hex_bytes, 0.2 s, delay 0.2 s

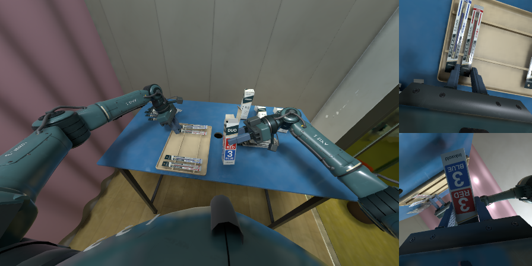R 110 350 332, -94 32 -15, 2 -37 -93, 42. L -109 452 492, 40 92 -6, -15 0 -99, 26. Base. Camera 473, 0 70 72, 100 0 0

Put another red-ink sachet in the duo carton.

800800800800800800A1A800800800800800800D21800800800
